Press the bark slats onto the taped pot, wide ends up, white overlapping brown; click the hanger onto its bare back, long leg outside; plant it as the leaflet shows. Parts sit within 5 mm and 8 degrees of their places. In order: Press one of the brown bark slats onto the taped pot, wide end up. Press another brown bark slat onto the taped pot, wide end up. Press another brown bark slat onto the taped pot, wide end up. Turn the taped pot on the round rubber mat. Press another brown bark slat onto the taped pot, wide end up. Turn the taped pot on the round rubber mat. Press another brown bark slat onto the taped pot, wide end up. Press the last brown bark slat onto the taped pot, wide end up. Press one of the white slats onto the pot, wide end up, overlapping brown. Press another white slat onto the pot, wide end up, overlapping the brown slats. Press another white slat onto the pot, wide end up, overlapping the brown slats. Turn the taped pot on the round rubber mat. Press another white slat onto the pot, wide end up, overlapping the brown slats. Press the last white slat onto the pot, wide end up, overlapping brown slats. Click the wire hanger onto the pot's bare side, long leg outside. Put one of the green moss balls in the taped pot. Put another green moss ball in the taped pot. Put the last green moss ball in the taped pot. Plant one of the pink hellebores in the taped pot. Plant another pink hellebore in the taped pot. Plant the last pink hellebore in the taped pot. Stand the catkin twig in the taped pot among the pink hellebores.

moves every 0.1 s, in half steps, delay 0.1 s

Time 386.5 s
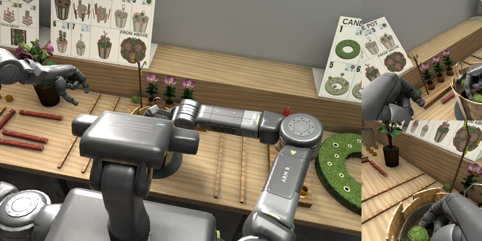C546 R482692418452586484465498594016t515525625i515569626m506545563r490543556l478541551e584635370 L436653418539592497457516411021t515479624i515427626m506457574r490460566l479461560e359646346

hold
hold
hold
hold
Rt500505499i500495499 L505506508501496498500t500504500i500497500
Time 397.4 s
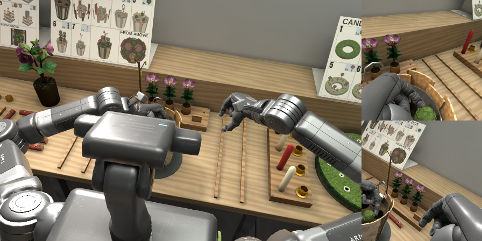C546 R543654400462592511488483598022t515521625i515573626m507543574r490540566l478539560e622626318 L501688417557576469460493409017t516476624i515433625m506455563r490457556l478459551e391666382

L500518500
L500520500
L498518499
L499514497
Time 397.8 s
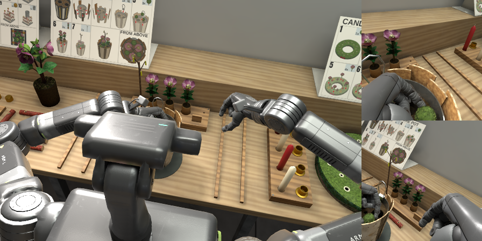C546 R543654400462592511488483598022t515521625i515573626m507543574r490540566l478539560e622626318 L501692417556577468460492409017t516476624i515433625m506455563r490457556l478459551e391668382

L498506499
L499502497
hold
hold
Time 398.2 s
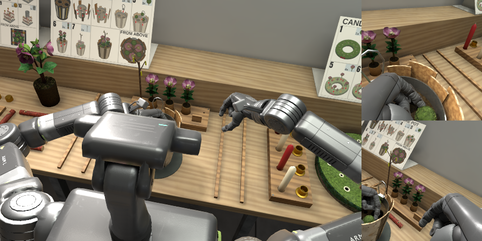C546 R543654400462592511488483598022t515521625i515573626m507543574r490540566l478539560e622626318 L501694417556577468460492409017t516476624i515433625m506455563r490457556l478459551e391669381

L498498499
hold
Lt500495499i500505499
Lt499500500i500500501
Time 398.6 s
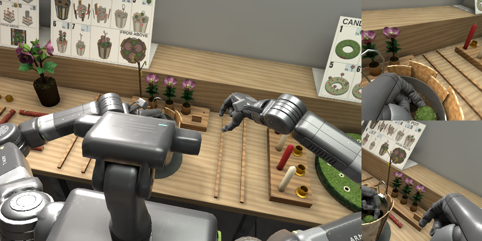C546 R543654400462592511488483598022t515521625i515573626m507543574r490540566l478539560e622626318 L501694417556577468460492409017t516476624i515433625m506455563r490457556l478459551e391669381

Lt500501500i500499500
Lt500502500i500499500
Lt500502500i500498499
Lt500502500
